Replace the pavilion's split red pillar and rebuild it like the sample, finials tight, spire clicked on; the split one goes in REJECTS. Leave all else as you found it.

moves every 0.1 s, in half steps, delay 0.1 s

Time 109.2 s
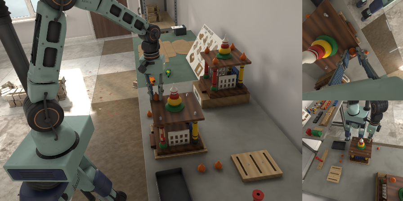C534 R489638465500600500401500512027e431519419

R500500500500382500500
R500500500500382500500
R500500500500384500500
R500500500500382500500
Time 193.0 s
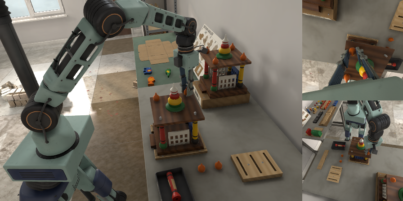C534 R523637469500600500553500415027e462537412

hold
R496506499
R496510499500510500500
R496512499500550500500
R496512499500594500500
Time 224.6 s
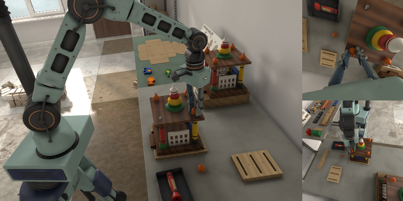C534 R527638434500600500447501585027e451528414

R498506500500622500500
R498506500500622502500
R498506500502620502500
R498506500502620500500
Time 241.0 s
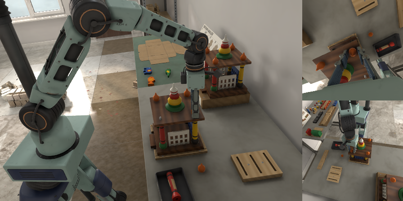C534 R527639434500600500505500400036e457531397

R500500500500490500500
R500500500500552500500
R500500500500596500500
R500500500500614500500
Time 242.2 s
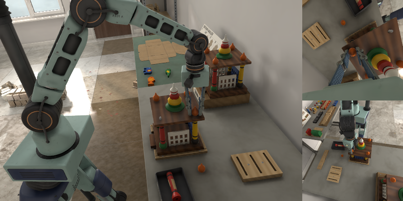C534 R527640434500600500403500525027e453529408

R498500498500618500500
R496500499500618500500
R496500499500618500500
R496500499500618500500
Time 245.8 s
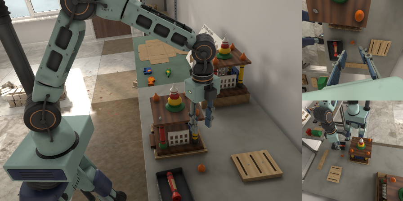C534 R529636403500600500583500555048e449526413

R501612496500392498500
R500614498500396500500
R500612500500414500500
R500602502500438498500
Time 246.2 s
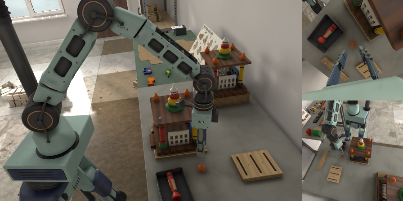C534 R528661402499600500520500598048e459533409

R500574500500462498500
R500548498500478498500
R500520500
R498506502
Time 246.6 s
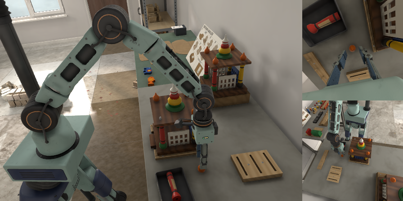C534 R528675402500600500494500600048e467541406

R500500502500500500500
hold
hold
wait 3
R500508498
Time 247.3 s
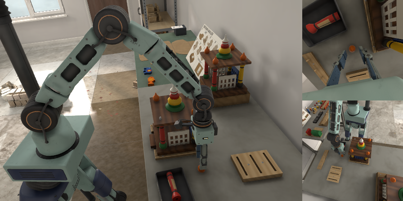C534 R528675402500600500494500600048e468541406

R502520498
R502534498
R502540498
R502532498
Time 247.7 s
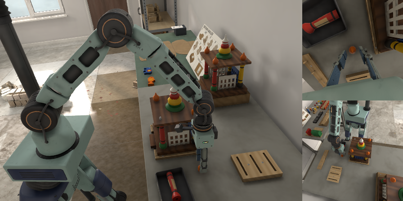C534 R528681402500600500494500600048e470544406

R502522498500500500473
R500512500
R500508500
hold
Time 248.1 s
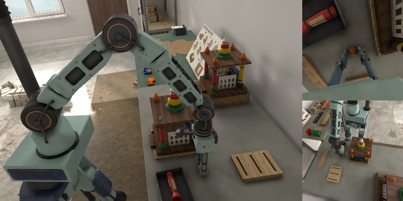C534 R529685401500600500494500600030e472547406

hold
hold
hold
R500488500500494500490
R500468500500484500500
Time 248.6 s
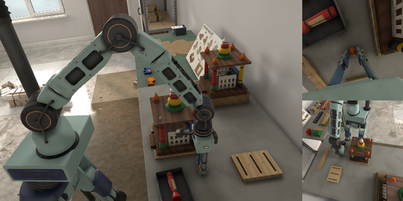C534 R529685401500600500494500600027e473547406

R500438500500454500500
R500414500500424500500
R498398498500406500500
R498390498498396500500
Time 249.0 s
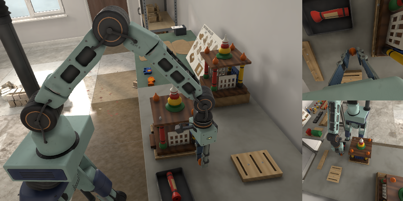C534 R529673402500600500462500592027e467540402

R494392503498392502500
R489400508498392502500
R480412513500394502500
R471424520500394502500
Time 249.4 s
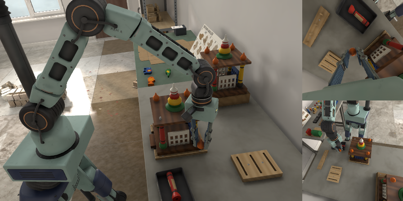C534 R528650402501600500407501537027e455529395

R458442528500394502500
R447454536498392502500
R434466544498394502500
R425478552500394502500
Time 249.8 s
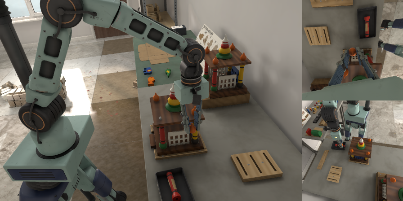C534 R519636408501600500409501458027e443522392

R416490559500392502500
R412498563500394502500
R412502561500398502500
R419502556500406502500
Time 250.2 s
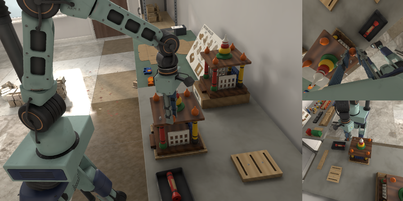C534 R501633420501600500468500405027e430516394

R437500542500430502500
R461500526500456502500
R484500513500478502500
R496500503
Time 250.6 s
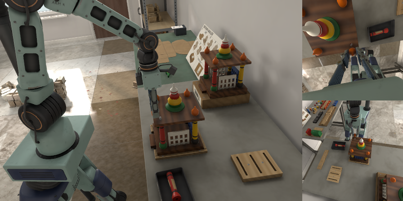C534 R487633430501600499522499402027e421513397

hold
hold
hold
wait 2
R510504501
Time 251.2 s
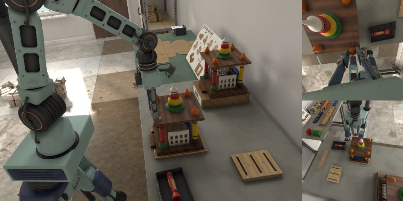C534 R486633430500600500525499403027e421513397

R522506501502500502500
R526508500
R524508498
R514508500
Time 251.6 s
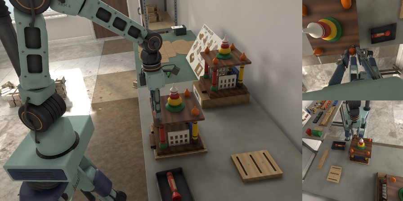C534 R490634430499600501524501403027e426514395

R506510501
R500514502500500498500
R498514500
hold
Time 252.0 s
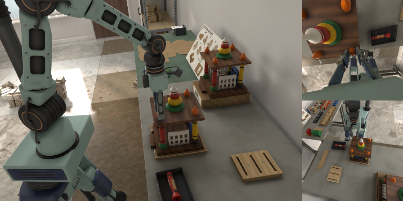C534 R492636430500600500524500403027e429515395

hold
hold
R498506500
R498512500500508500500
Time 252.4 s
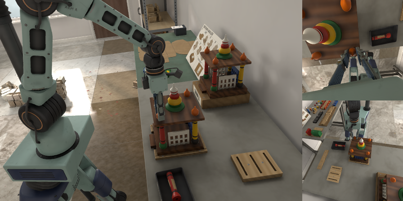C534 R492637430500600500525500403027e429516395

R498510500500550502500
R498512500500594502500
R498512500500616502500
R498510500502622502500
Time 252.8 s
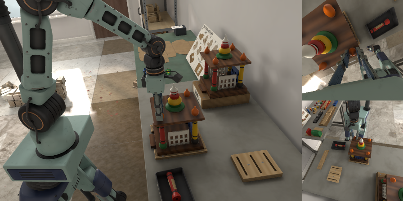C534 R492637430501600500478500402027e429515396

R498510500502622502500
R498510500500620502500
R498510500500620502500
R498510500500620502500
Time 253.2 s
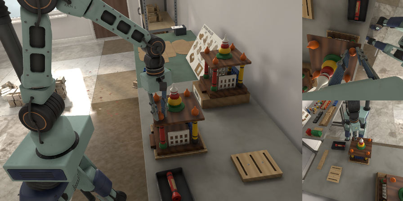C534 R492638430500600500410500456027e428515399

R498510500500622502500
R498510500502620500500
R498510500502620500500
R498510500500622502500
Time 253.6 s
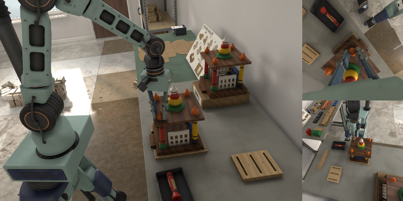C534 R492638430501600501410501544027e427515401

R498510500500620502500
R498510500502620502500
R498510500502620502500
R498510500502620502500
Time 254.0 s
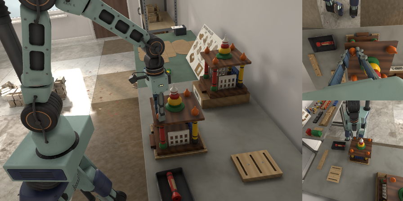C534 R492638430501600500478500598027e427515403

R498510500502620502500
R498510500502622502500
R498510500502622502500
R498510500502620502500
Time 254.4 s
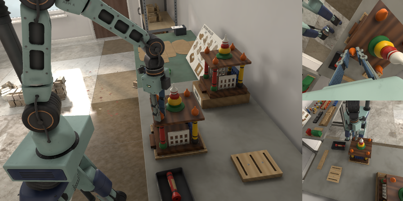C534 R492638430501600500563499578027e426515405

R498510500500620502500
R498510500500622502500
R498510500502620502500
R498510500502620502500
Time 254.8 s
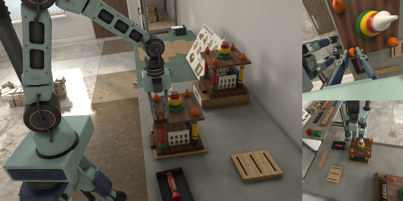C534 R492638430500600500600500500027e425515407

R498510500500622502500
R498510500500614502500
R498510500500570502500
hold
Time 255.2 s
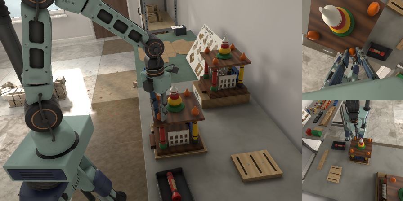C534 R492638430501600501567500426027e425515409

hold
hold
R500500500500500500500
hold
hold
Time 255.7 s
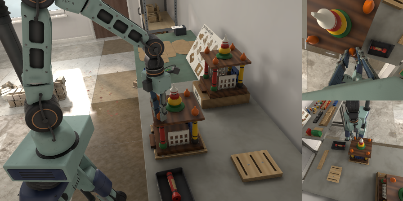C534 R492638430501600500564500423027e424515409

hold
R500504500500450502510
R498508500500400502509
R498508500500384500500
